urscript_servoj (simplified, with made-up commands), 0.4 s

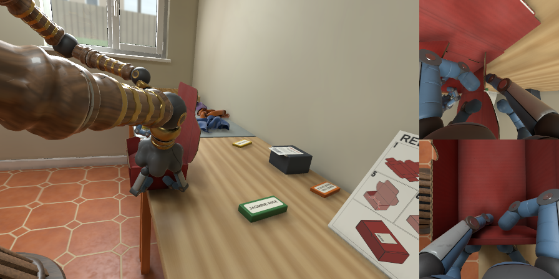R joints 56 61 -111 101 78 -56 90, 593 -104 20, 0 49 -87, 71 -61 -34, 14, tips 0 0 177, 34 0 132, 0 34 132, -34 0 132. L joints 68 61 -109 104 76 -44 -67, 661 173 66, 29 -57 -77, 27 82 -51, 16, tips 0 1 179, 34 0 132, 0 -34 132, -34 0 132. Torso joints 406. Base. Camera 495 -755 380, 35 88 -31, 94 -34 10
right: servoj([0.9855, 1.0728, -1.9298, 1.7637, 1.3584, -0.9690, 1.5671])
right: rq_move(236)
right: set_thumb([0.000, 0.000, 0.177])
right: set_index([0.034, 0.000, 0.132])
right: set_middle([0.000, 0.034, 0.132])
right: set_ring([-0.034, 0.000, 0.132])
left: servoj([1.1891, 1.0733, -1.9093, 1.8074, 1.3202, -0.7604, -1.1624])
left: rq_move(234)
left: set_thumb([0.000, 0.001, 0.179])
left: set_index([0.034, 0.000, 0.132])
left: set_middle([0.000, -0.034, 0.132])
left: set_ring([-0.034, 0.000, 0.132])
set_torso([0.406])
set_base([0.000, 0.000, 0.0000])

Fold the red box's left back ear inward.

right: servoj([0.9789, 1.0662, -1.9356, 1.7559, 1.3515, -0.9659, 1.5692])
right: rq_move(222)
right: set_thumb([0.000, -0.011, 0.183])
right: set_index([0.035, 0.000, 0.132])
right: set_ring([-0.034, -0.001, 0.132])
left: servoj([1.3276, 0.8857, -1.9365, 1.9569, 0.9754, -0.7822, -0.5017])
left: rq_move(236)
left: set_thumb([0.000, 0.000, 0.179])
left: set_middle([0.000, -0.034, 0.133])
set_torso([0.405])
set_base([0.000, 0.000, 0.0004])
